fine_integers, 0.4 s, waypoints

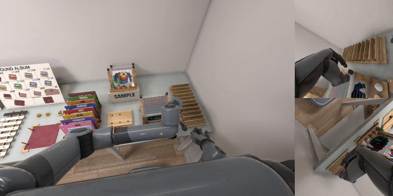R 300 -361 107, 56 -72 -40, 41 66 -62, 15, tips 16 31 123, 25 63 124, 6 62 124, -13 40 66. L 440 -203 179, 28 8 -96, -69 71 -15, 11, tips 16 -27 123, 25 -65 125, 6 -44 73, -13 -40 65. Base. Head -8 55. Camera 121 -11 777, 57 -8 -82, -14 -99 0
30042,-36071,10657,1735,21451,-10373,1484,1645,3111,12341,2493,6260,12422,560,6230,12429,-1310,4010,6648,43953,-20333,17890,-11005,26268,-552,1135,1637,-2683,12312,2517,-6526,12477,560,-4411,7334,-1316,-4048,6507,0,0,0,-1384,9599

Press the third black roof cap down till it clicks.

30055,-36039,10669,1710,21466,-10391,1485,1651,3144,12311,2508,6273,12434,560,6242,12421,-1331,4021,6599,43328,-19134,17993,-11715,28382,-322,1108,1718,-2705,12394,2469,-6523,12476,560,-4421,7410,-1331,-4033,6673,-7,1,-2,-1375,9593
